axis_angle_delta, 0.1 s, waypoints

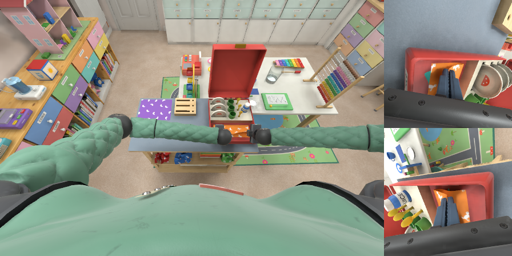R 577 -376 803, 57 0 -82, -82 0 -57, 2. L 576 -163 803, 57 0 -82, 82 -1 57, 2. Base. Head 0 60. Camera 129 -6 1652, 49 0 -87, 0 -100 0

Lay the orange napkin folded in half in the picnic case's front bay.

right position: -1.0 0.0 -0.6; rotation: -0.03 1.00 0.03 0.5; gripper: 0.0
left position: -1.0 0.0 -0.6; rotation: -0.44 0.90 0.00 0.6; gripper: 0.0
base: 0.0 -0.1 0.0
head: -0.2 -0.1
